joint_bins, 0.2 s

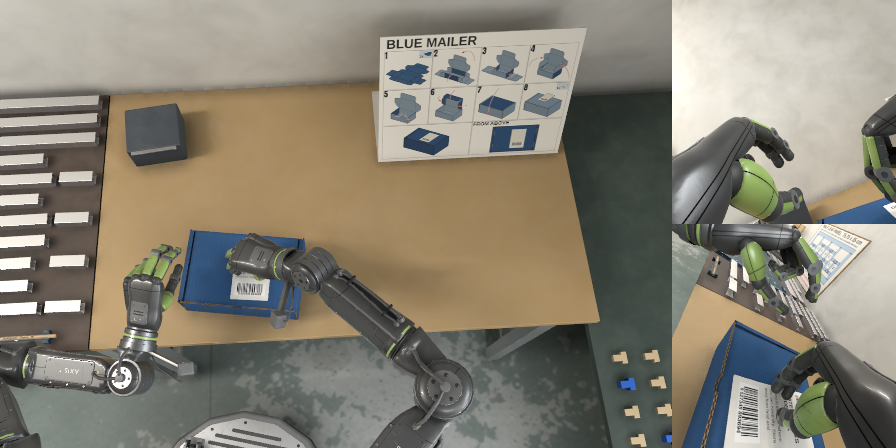R joints 93 34 -96 94 116 -37 -31, 498 16 101, 6 26 -96, 19 94 27, 10, tips 4 33 124, 24 58 125, 6 59 125, -10 41 66, -22 39 60. L joints 50 49 -77 141 -41 -85 93, 470 137 174, 90 -10 -43, -44 -15 -88, 31, tips 15 -24 125, 24 -70 126, 7 -70 125, -10 -40 66, -21 -39 59. Torso joints 298. Base. Camera 194 -231 1290, 34 7 -94, 19 -98 0

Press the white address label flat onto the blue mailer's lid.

131 134 124 143 120 134 140 40 131 129 128 128 128 128 128 128 128 128 128 128 128 128 128 129 136 132 128 133 134 132 85 128 128 128 128 128 128 128 128 128 128 128 128 128 128 128 128 128 128 128
